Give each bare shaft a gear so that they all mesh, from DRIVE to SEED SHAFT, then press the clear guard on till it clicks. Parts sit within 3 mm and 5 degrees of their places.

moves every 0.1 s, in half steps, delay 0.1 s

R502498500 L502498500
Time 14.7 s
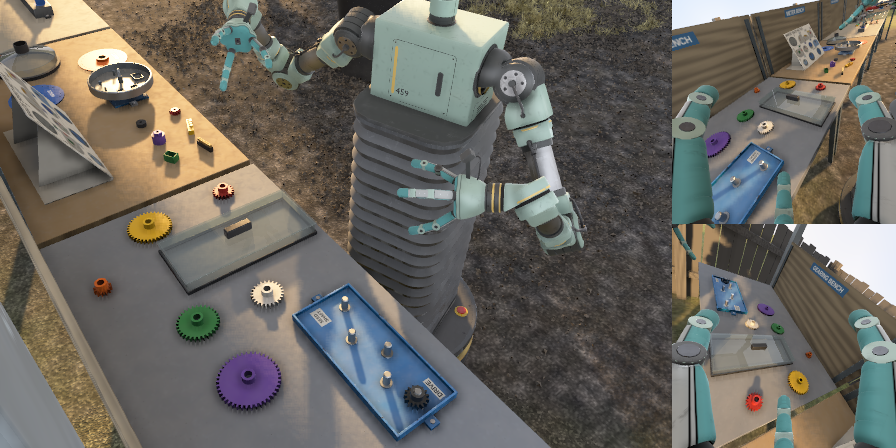C543 R438677579505522403400501495142t500418647i571541647m429541647e466723658 L541696476406521526519470593142t500582647i571459647m429459647e634734491

B503502500
B511509500
B523518499
B535527499
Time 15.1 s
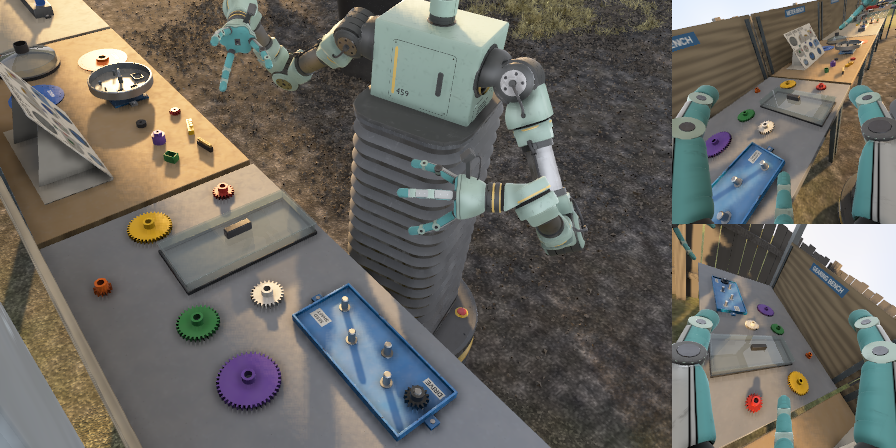C543 R438677577505521402400502495142t500418647i571541647m429541647e466723656 L541695475406521526519470594142t500582647i571459647m429459647e634734490

R506496485 B544534499
B550539499
B553542499
B553541499
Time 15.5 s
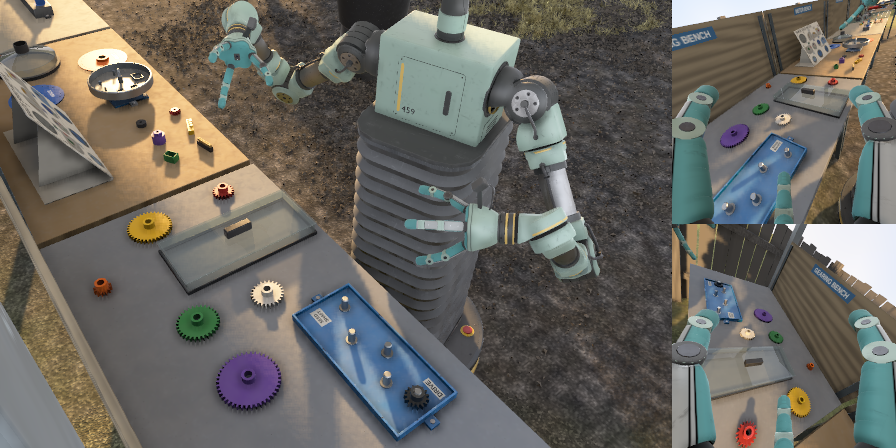C543 R441677553505522403400501495142t500418647i571541647m429541647e468723636 L543696451406521526519469593142t500582647i571459647m429459647e636734469

B548538499
B541532499
B532524499
B521515499
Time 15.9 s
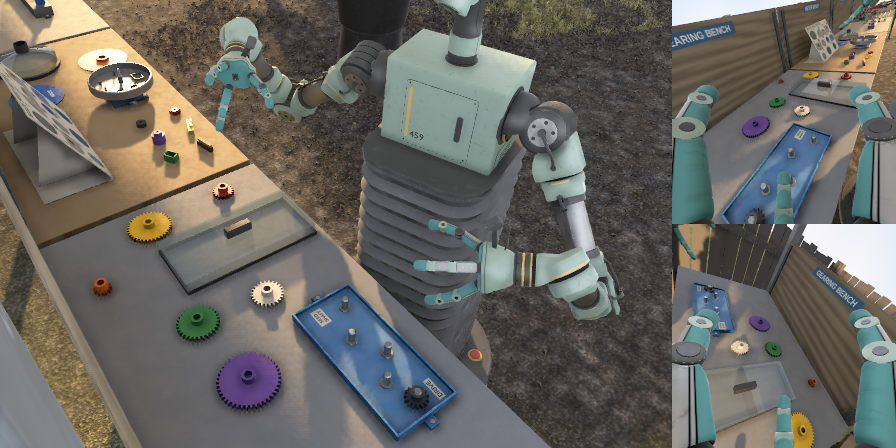C543 R443677530505522403400501496142t500418647i571541647m429541647e471723612 L545696427406521526519469593142t500582647i571459647m429459647e638734445

B509507500
L498494512
hold
hold
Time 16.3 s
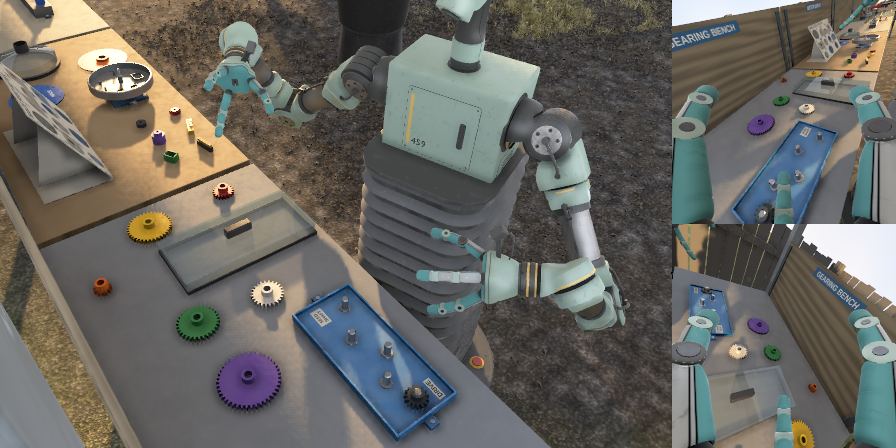C543 R443677527505522403400501496142t500418647i571541647m429541647e471723605 L545696424406521526520470593142t500582647i571459647m429459647e638734438

hold
hold
hold
hold
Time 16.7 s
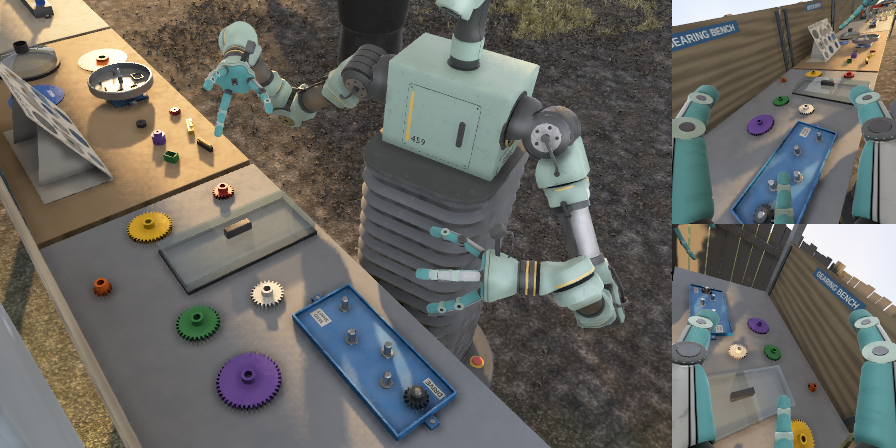C543 R443677526505522403400502496142t500418647i571541647m429541647e471723605 L545696423406521526519470593142t500582647i571459647m429459647e638734438

hold
hold
hold
hold
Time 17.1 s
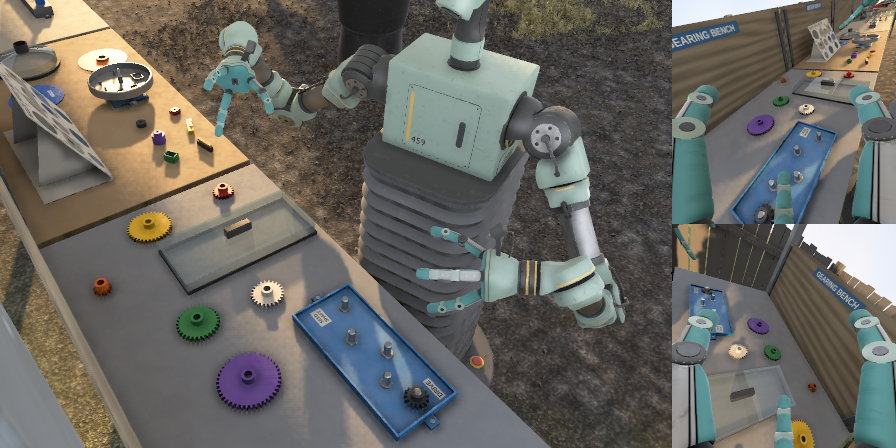C543 R443677527505522403400501496142t500418647i571541647m429541647e471723605 L545696424406521526519470593142t500582647i571459647m429459647e638734438

R503498494t500501500i499500500m501500500 L507498497
R504504472t500509500i492496500m508496500 L529498486500494498500
R507510444t500512500i490494500m510494500 L555498472499488496500
R508518410t500511500i491494500m509494500 L589498454499476494500
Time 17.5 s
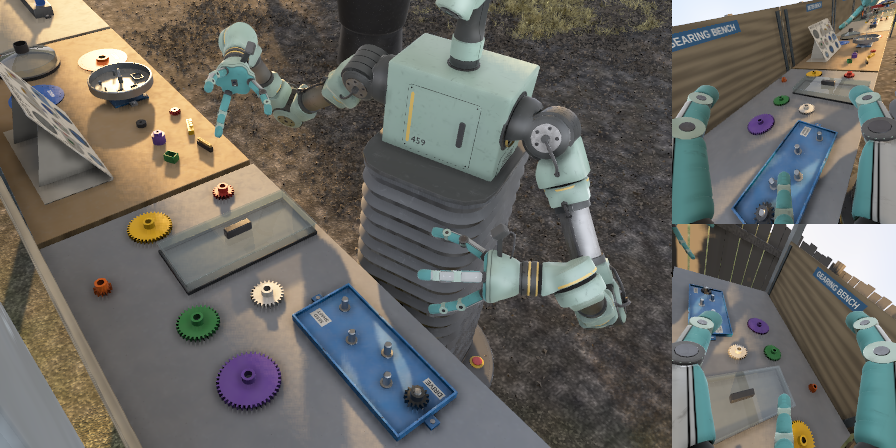C543 R443677526505522403400502496142t500421647i568540647m432540647e471723605 L545696423406521526519470593142t500582647i571459647m429459647e639734438

R511522384t500508499i491495499m509495499 L611496441499466492500e585482536
R511526366t500506500i491495500m509495500 L622496435499456492500e585486548
R510530360502500500500t500505500i491495500m509495500 L626496433499450494500e578492557
R506544365508502503500t500506500i490494500m510494500 L624498435498448498500e566500565
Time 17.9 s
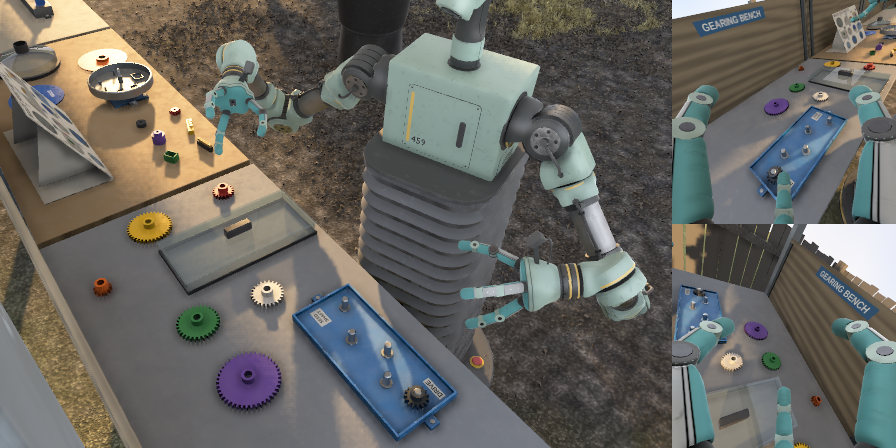C543 R444681507505522403400502495111t500435647i554531647m446531647e466725599 L562696413404525508500469595142t500582647i571459647m429459647e651731443

R500560372517504505500t500507500i490494500m510494500 L624498435498448502500e554508569
R496578384527506506500t500508500i490494500m510494500 L622498435499452506500e540512567
R493590392533508507500t500508500i490494500m510494500e443464454 L620498436499458508500e529512559
R488600401539510508500t500508500i490494500m510494500e439460450 L604500444499468508500e519510544
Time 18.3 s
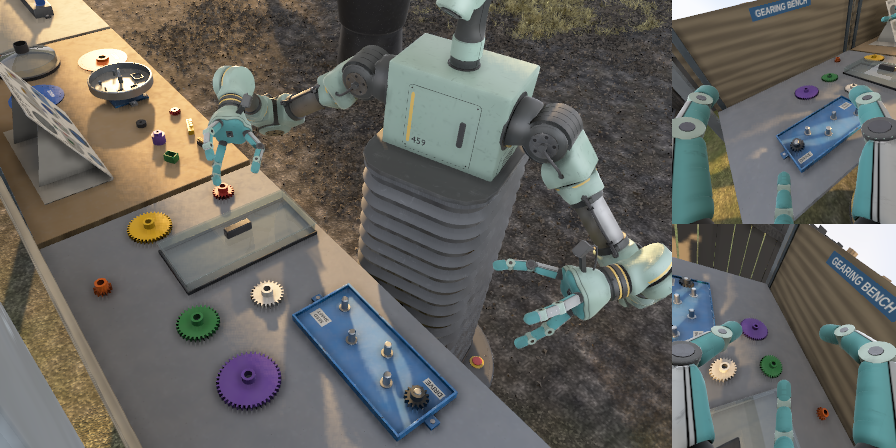C543 R444691487503531405400500497087t500443647i543525647m457525647e459723591 L581696402405525482475470592142t500582647i571459647m429459647e660732453

R482606408543510511500t500508500i490494500m510494500e437456441 L582500456499476506500
R479606418547512512500t500508500i489494500m511494500e436454433 L551500472
R475604427549512512500t500511500i489494500m511494500e439456423
R474600437549514512500t500512500i495497500m505497500e449464415
